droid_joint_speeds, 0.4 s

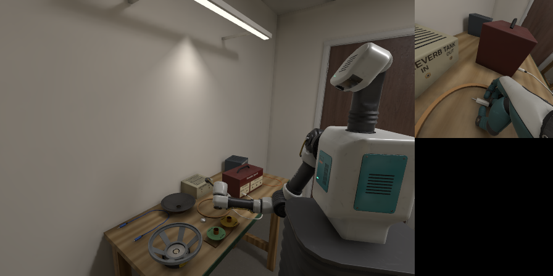R joints 14 11 76 -32 -91 126, 438 -445 -4, 32 -19 -93, -52 -86 0, 9, tips 18 30 106, 18 64 108, 7 44 74, -10 40 66, -22 39 59. Torso joints 439. Base. Camera 326 591 646, 17 -96 -22, -98 -18 0

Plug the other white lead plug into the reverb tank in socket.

[0.00, 0.00, 0.00, 0.00, 0.00, 0.00, 0.98, 0.000, 0.013, 0.000, 0.001, -0.017, 0.001, 0.000, 0.000, 0.000, 0.000, 0.000, 0.000, 0.000, 0.000, 0.000, 0.000, 0.000, 0.000, 0.000]
